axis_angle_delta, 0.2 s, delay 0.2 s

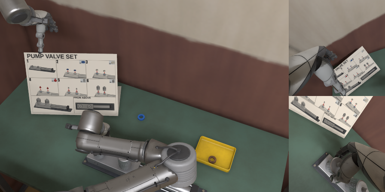R 493 -234 113, -30 4 -95, 95 -9 -30, 59, tips 12 13 134, 26 88 135, 7 88 136, -11 43 71. L 695 -45 480, 0 0 -100, -100 0 0, 104, tips 9 10 133, 25 -112 135, 6 -113 135, -11 -113 131. Camera -149 -529 1227, 64 10 -76, 15 -99 -1

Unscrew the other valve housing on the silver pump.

right position: 0.0 -0.1 -0.1; rotation: -0.01 0.00 -1.00 51.2; gripper: 5.8; thumb: 0.0 -0.1 0.0; index: 0.0 0.0 0.0; middle: 0.0 0.1 0.0; ring: 0.0 0.0 -0.1
left position: 0.0 0.0 0.0; rotation: -0.68 -0.74 -0.03 0.1
